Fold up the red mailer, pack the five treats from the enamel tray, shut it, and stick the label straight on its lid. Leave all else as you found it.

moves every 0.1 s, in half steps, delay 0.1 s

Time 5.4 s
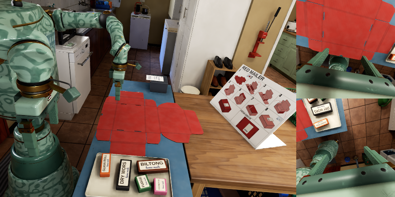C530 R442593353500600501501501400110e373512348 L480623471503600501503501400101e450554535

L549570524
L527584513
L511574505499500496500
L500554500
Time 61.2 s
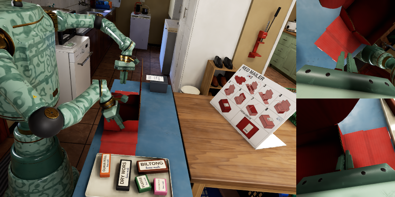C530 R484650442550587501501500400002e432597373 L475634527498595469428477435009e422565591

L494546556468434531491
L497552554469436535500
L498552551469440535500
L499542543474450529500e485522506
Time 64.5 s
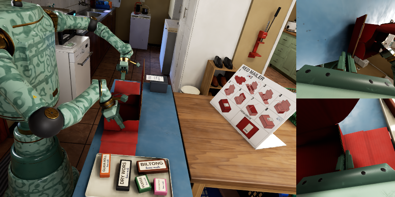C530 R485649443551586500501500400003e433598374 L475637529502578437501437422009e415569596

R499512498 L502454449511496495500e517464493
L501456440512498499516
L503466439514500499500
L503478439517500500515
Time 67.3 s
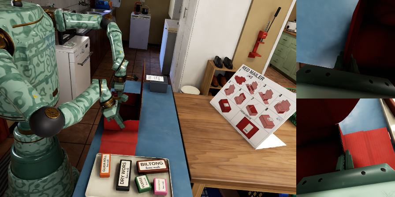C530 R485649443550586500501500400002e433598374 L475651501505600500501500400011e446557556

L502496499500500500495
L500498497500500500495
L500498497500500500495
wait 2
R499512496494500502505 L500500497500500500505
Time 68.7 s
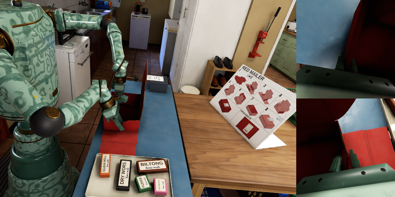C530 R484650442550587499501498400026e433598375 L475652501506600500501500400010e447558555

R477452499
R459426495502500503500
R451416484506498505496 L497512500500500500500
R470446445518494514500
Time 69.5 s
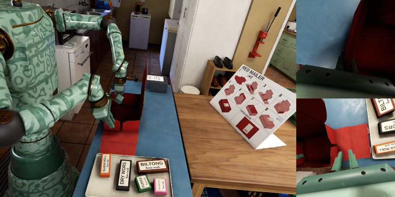C530 R474635419529591529509528404014e413584346 L475653501506600500501500400009e447559555

R505526398554490545496
R506522416551494540500
R505516442538496529497
R502508472522498516500
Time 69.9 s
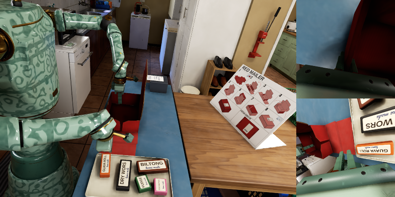C530 R475639401501579562502562421004e407583343 L475653501506600500501500400009e447558555

R501502494506498505497
hold
R500502500
L497512500501500502490
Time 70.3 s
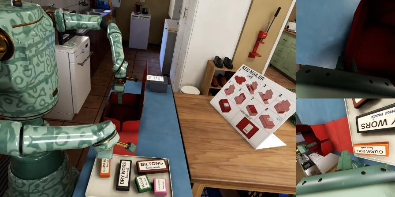C530 R475640400499577564501564423000e408584343 L475653501506600500501500400009e447558555

R502506499 L497510500497500502500
R502510499500502500500 L497506500491500501500
R501512502 L498502501486500501500
R500512500 L498498501483500500500
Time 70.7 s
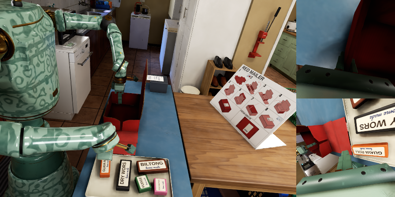C530 R475642400500577564500564423000e407585343 L476653501506600494501494400009e445559559

R498508501 L498492501481498501500
L498488501481500501500
L500490500484500499500
R499498506 L500492500489500498500
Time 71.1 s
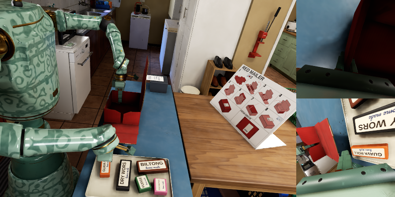C530 R475643400500577564500564423000e407585344 L476651501506598482501482402009e442561566

R500500527 L500494500
R500500547
R499496536
R499490513
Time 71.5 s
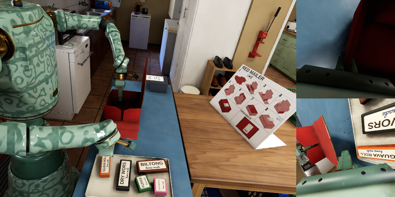C530 R475642407500577564500564423000e409586345 L476651502506598480501479402009e442561567

R500476503
R498466504
R497470507 L498502501503500500500
R499482508 L498502501507500500500
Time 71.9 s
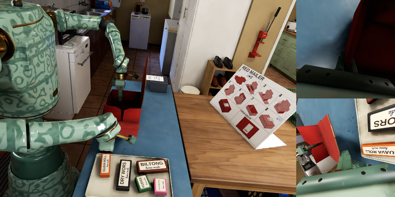C530 R475637408500577564500564423000e409584344 L476651502506598480501480402009e442561567

R500490510 L500502500512500499500
R499494513 L500504497513500498500
R499500516 L500504497514500499500
R500506517 L499504498513500501500
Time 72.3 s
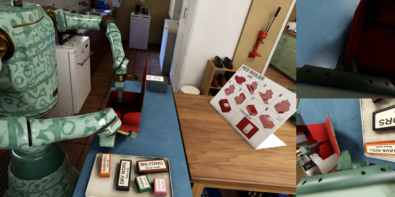C530 R475635410500577564500564423000e410584345 L476652501506599490501490401009e444560562

R499510516 L499504498512500499500
R499512513 L499504498512500499500
R498510511 L499506498513500501500
R498506511500500500507 L500508497512502499500e511494467
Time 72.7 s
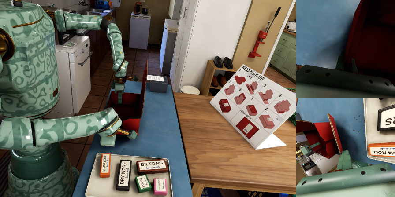C530 R475638413499577564500564423000e411586346 L476653501506600499501499400009e446559556

R499486523498504497500 L500508500507500500500
R501466536493506493506 L498508501504500499500
R501460546488504494500
R500462552486500498516
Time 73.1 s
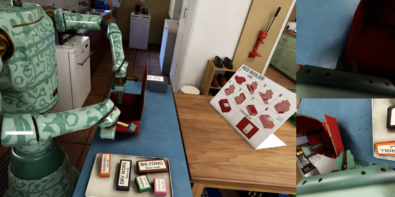C530 R475632420504580560500560420009e413584346 L476653501506600500501500400009e447558554

R499470557486500501500
R499478560484500499515
R499490563484500499500
R501500563488500501510
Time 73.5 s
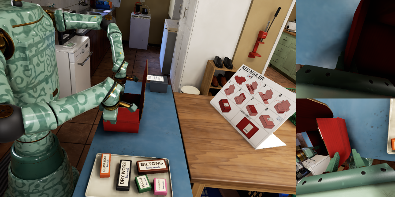C530 R475628434504587550500550413040e423582353 L476653501506600500501500400009e447558554

R501514549503500500500
R501524532514500499511
R498532524514500499500
R499538526507500500497
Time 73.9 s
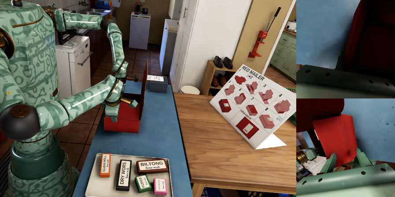C530 R475632442504584555500555416061e425587357 L476653501506600500501500400009e447558555

R499542523488500501500
R498542518470500499493
R499536513457500499500
R501534504452500498497
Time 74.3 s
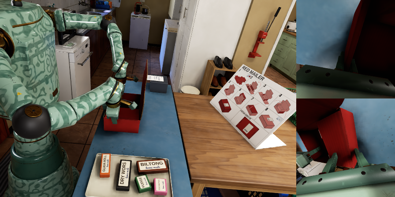C530 R475640447504592538500538408053e432588365 L476653501506600501501500400009e447558554

R502536499457500499500
R501542494467500499495
R500542493477500499500
R500540493483498500495
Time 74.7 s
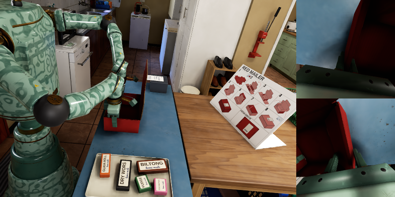C530 R475649446505599514500514401045e438587375 L476653501506600500501500400009e447558554

R499530486480500500500
R500520480477500499500
R501510487484500499500
R501502494494500499479
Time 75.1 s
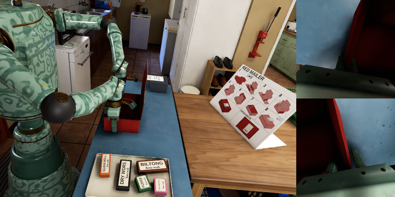C530 R475653444505600500500500400041e441587379 L476653501506600500501500400009e447558554

R500500493
R501498487498500501490
R502494489497500500490
R501492492497500500490
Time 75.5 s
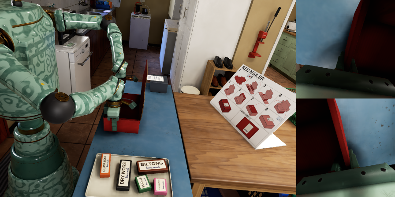C530 R475653443505600502500502400017e440587377 L476653500506600500501500400009e447558554

R501492494496500501491
R500494497497500500493
R501496502500500500495
R500496503500500500495
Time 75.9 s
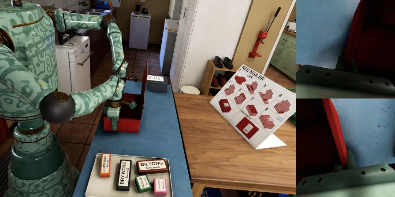C530 R475652442505600500500500400009e440586377 L476653500506600500501500400009e447558554

R498496501500500500495
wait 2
R500500503500500500505
R500504503
R498506501
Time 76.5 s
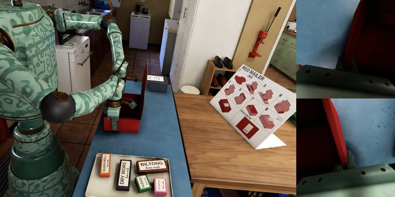C530 R475652442505600500500500400009e440587378 L476653500506600500501500400009e447558554

R500508500
R500512500
R500518500
R500520500
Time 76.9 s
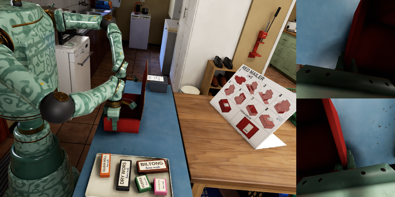C530 R475653442505600500500500400009e440587378 L476653500506600501501500400009e447558554

R500520500498500501505
hold
hold
hold
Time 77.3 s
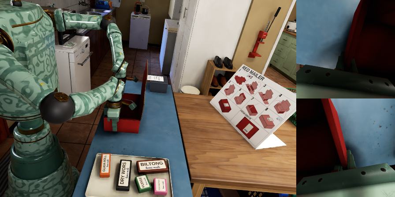C530 R475654442506600500500500400009e440587378 L476653500506600500501500400009e447558554

hold
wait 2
R498506501500500500515 L498502504506500501515
R498498501 L498492504
R500480500 L501474502503500500500
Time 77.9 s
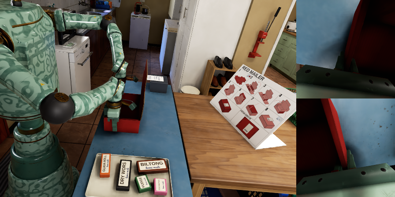C530 R475654442505600500500500400024e440587378 L475653501506600502501502400024e447557554

R499458498 L500458500500500500500
R497436500 L500438500498500501500
R500422500 L500426500
R500432500 L503434500498500501500
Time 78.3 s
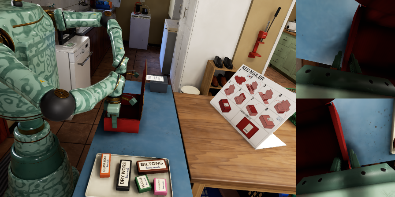C530 R475643442506600500500500400024e442580376 L476642501506600501501501400024e445549556

R500452500500500503476 L502452499498500501476
R500474503 L500476497
R501494504500500500500 L500496497
R500512503 L499512498
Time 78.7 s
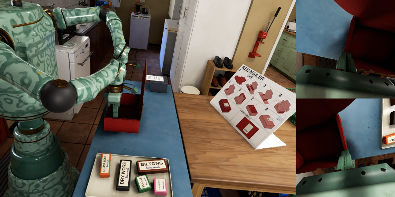C530 R475634442505600500500500400000e443575376 L476633501505600500501500400000e445545557

R497520500 L499520498
R499522498 L499524498
R499520498 L498520501
R496510495 L494510505
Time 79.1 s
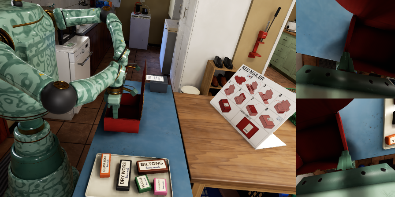C530 R475637443505600500501500400000e442577376 L476636500506600500501500400000e445548557

R493498493 L490496507
R486478488 L487476512
R482458488 L482458513
R485458489 L484460512
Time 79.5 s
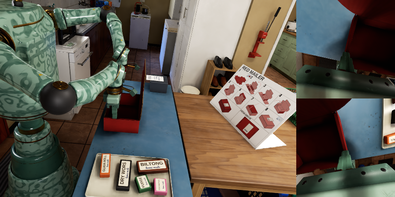C530 R473634441505600500500500400000e442574373 L474633502505600500501500400000e443544560

R490472493 L489472508
R495486496 L495486504
hold
hold
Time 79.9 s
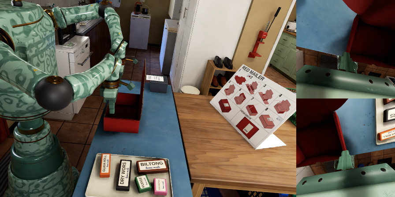C530 R471629440505600500500500400000e441571372 L472628503505600500501500400000e442541562

hold
L500498500
hold
R500498500 L500498500
Re504504499 Le498500501
